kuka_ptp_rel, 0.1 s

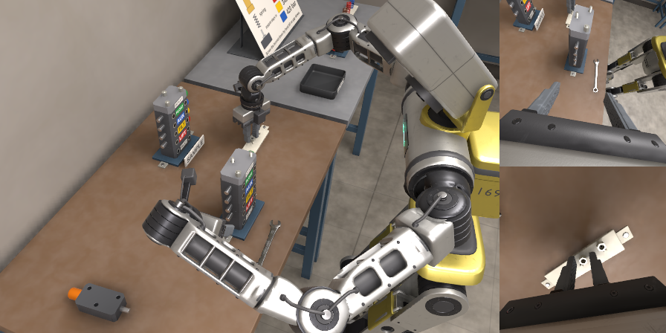R joints 92 46 -110 84 -87 71 72, 501 -277 877, 0 0 -100, -58 -81 0, 24. L joints 72 47 -46 72 -69 106 -72, 489 244 1081, -14 -65 -75, -98 22 0, 79. Torso joints 424. Base. Camera 289 853 1856, 14 -71 -69, -98 -19 0

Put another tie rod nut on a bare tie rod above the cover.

R: PTP_REL {A1 -0.06, A2 -0.01, A3 -0.01, A4 -0.02, A5 -0.02, A6 -0.03, A7 -0.26}
